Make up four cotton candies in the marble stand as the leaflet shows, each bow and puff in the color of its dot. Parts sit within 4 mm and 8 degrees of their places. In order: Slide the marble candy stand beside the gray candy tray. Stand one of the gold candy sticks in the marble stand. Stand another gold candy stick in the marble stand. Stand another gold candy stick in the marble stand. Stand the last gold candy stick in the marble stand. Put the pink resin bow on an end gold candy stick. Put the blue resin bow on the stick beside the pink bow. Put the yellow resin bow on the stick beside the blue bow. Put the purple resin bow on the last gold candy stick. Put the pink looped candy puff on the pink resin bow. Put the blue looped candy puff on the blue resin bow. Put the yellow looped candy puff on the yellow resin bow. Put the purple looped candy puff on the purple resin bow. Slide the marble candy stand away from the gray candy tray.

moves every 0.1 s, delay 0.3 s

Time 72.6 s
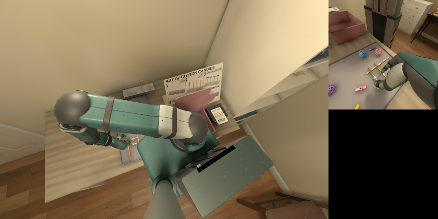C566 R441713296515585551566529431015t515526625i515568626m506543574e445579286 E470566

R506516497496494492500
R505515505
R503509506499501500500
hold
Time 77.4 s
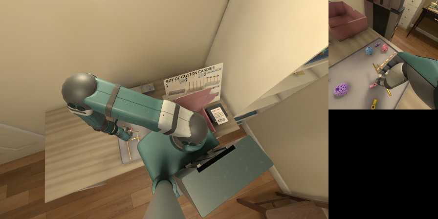C566 R444714311511587548551537422004t515533624i516558625m507545563e448575301 E470566

R497491550509515519500
R499492550510513519500
R502493552511513518500
R505495553512513517500
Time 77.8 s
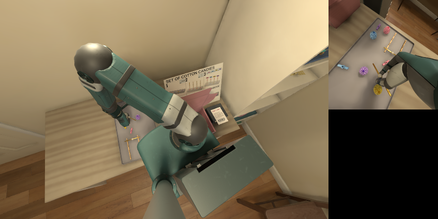C566 R441709330500583555519554418004t515533624i516558625m507545563e459565315 E470566

R506496553513513517500
R507497551513513517500
R507499550514512517500
R506502548515512517500
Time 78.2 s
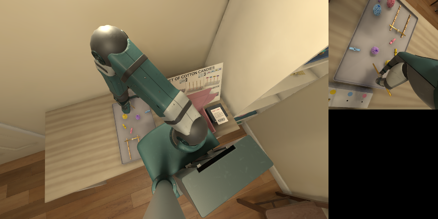C566 R440705356491571570481568429004t515533624i516558625m507545563e467563325 E470566

R503504546514512518500
R500508541513511517500
R498512533511509515500
R497515520508505511500
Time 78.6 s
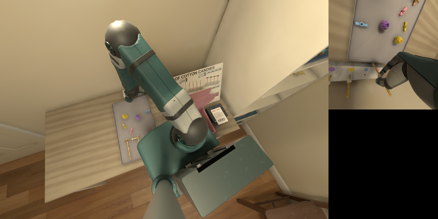C566 R443703379490552585451571450004t515533624i516558625m507545563e472567336 E470566

R498515508504502505500
R499512501
hold
hold
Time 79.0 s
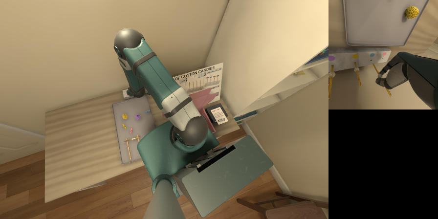C566 R442707393493536593430565469004t515533624i516558625m507545563e472579344 E470566

hold
R499503499
R498506500499500500500
R497506501
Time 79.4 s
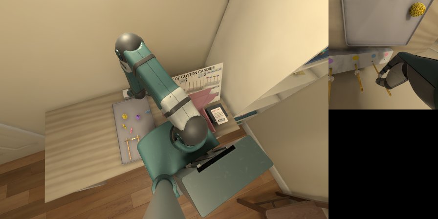C566 R442710394492535593429564470004t515533624i516558625m507545563e472582345 E470566

R498504501499500499500
R498503501499500499500
R499503501499500500500
hold
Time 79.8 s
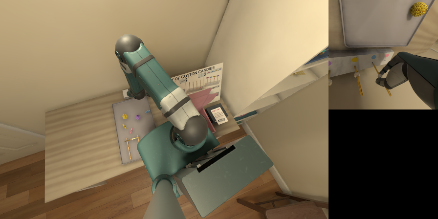C566 R441712394493536593430564469004t515533624i516558625m507545563e471584345 E470566

hold
hold
R499500501
R499501502
R499502501
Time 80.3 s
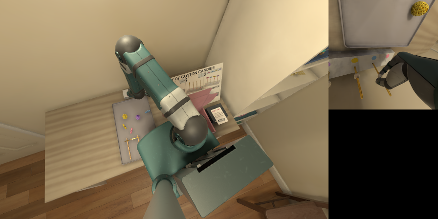C566 R441713394493537593430564469004t515533624i516558625m507545563e471585346 E470566

R499502501
R499502501
R499502501
hold
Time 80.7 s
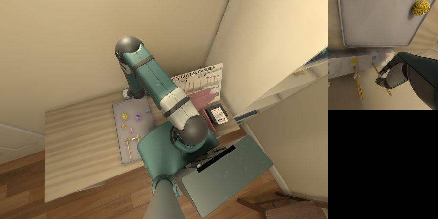C566 R440713395493537593430564469004t515533624i516558625m507545563e471585346 E470566

R500501500
hold
hold
hold
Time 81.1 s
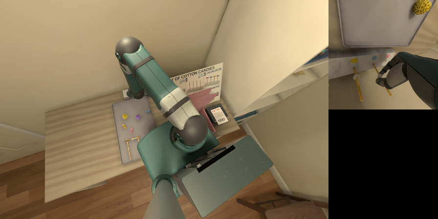C566 R440714395493537593430564469004t515533624i516558625m507545563e470586346 E470566

R500501500
hold
R500501500
hold
hold
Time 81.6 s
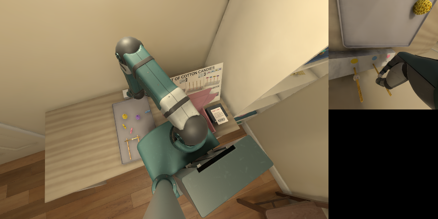C566 R440715395493537593430564469004t515533624i516558625m507545563e470586346 E470566

hold
R501503500
R501505500
R500506500
R500507499
R500507499
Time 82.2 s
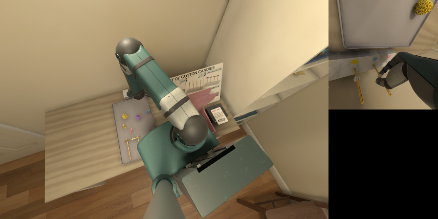C566 R440716395493537593430564469004t515533624i516558625m507545563e470587346 E470566

R500506500
hold
hold
hold
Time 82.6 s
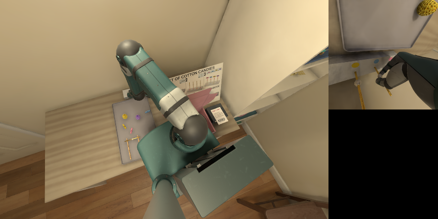C566 R440718395493537593430564469004t515533624i516558625m507545563e470590347 E470566

Rt501504499i500496499
Rt500499500i500499500
Rt500498500i500502500
Rt500496500i500504500
Rt500493500i499509500m500500502
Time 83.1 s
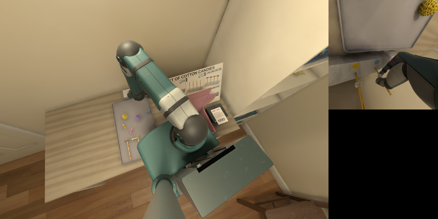C566 R440719395493537593430564469004t515533624i516558626m507545563e470591347 E470566

Rt500494500i499508500m500500504
Rt500498500m500499504
Ri500501500m500499507
Rm500500504
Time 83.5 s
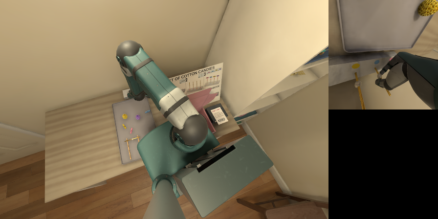C566 R440719395493537593430564469010t515529624i516563626m507545563e470591347 E470566

Rm500501504
Rm500500502
Rm499500502
Rm499500502
